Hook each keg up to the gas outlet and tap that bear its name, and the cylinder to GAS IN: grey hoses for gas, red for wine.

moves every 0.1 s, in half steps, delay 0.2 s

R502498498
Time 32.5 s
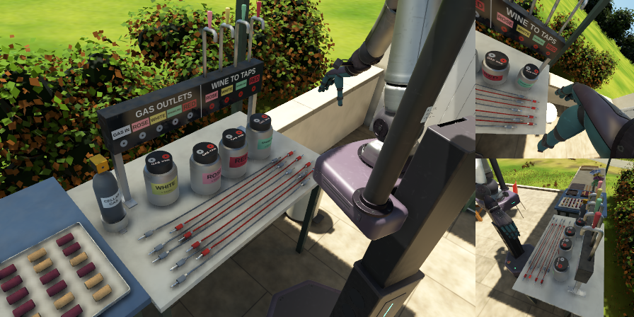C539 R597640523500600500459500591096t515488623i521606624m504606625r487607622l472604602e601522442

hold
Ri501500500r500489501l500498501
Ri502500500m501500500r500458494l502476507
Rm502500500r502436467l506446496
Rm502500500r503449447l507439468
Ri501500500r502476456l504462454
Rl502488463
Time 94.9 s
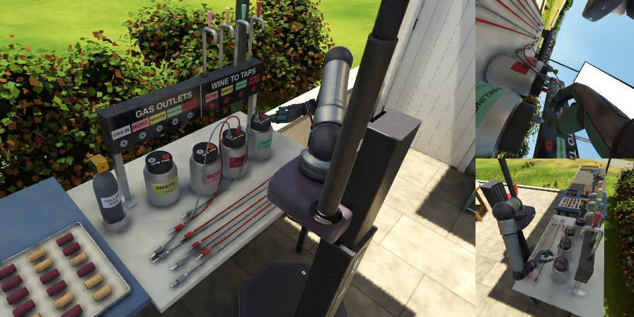C539 R553690564410527533463487408017t515531624i524564625m506563625r490540566l478539559e596606524

R534520484488482458500
R532522490490476458500
R532522492490472460500
R534522496492470460500
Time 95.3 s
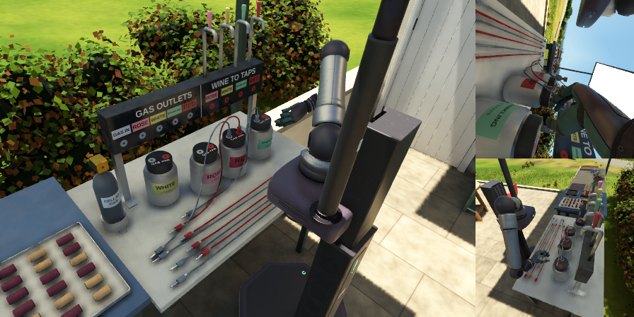C539 R560694560418554522467489406020t515530625i524564626m506564626r490540566l478539559e590600522

R536524496494470462500
R536524498496470462500
R536524498498468462500
R536524500500468462500
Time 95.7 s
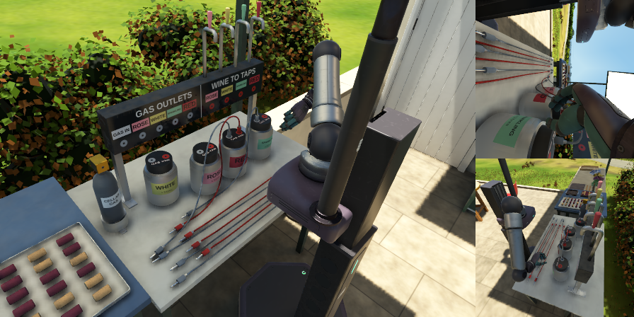C539 R566698559428569508480490403020t515529625i524564626m506565626r490540566l478539559e585601524

R536524502500468464500
R536526502502468464500
R536526502504466464500e444520506
R534526504506464464500
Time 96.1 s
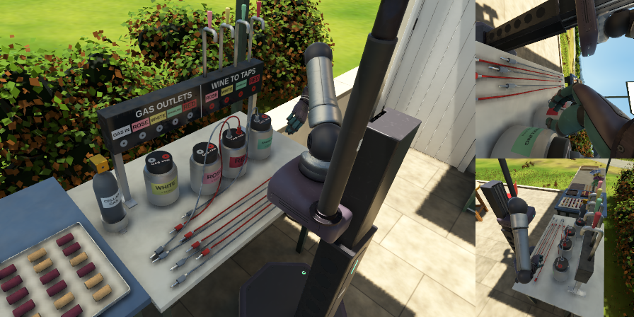C539 R572703559444583496496492400020t515529625i524564626m506565626r490540566l478539559e579604525

R532528504508464466500
R532530504510464466500
R530532502512464468500
R530532502512464468500
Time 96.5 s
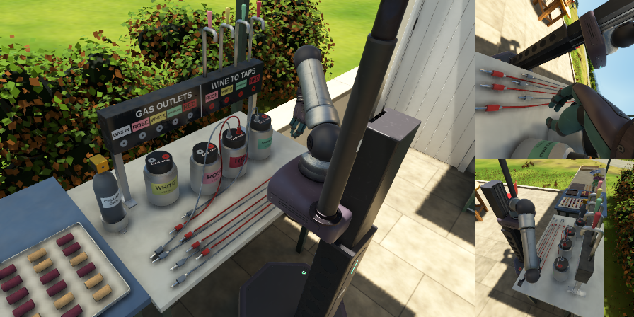C539 R579709560463592489515494401020t515529625i524564626m506565626r490540566l478539559e570607526

R528534504514464470500
R526538504516464470500
R524542504516464472500
R522548504518462474500
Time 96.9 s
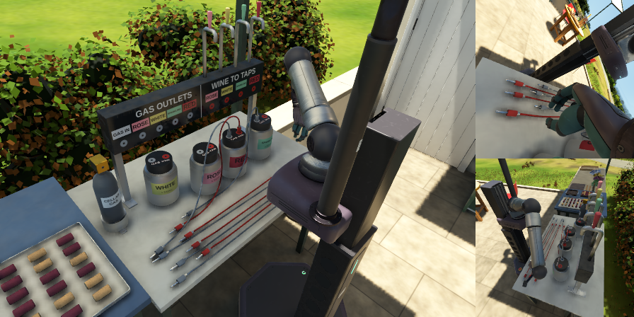C539 R584715561482598490534497406020t515529625i524564626m506565626r490540566l478539559e561609526

R520556504518462474500
R518566504518460478500
R516578504516462482500
R512584502510468490500
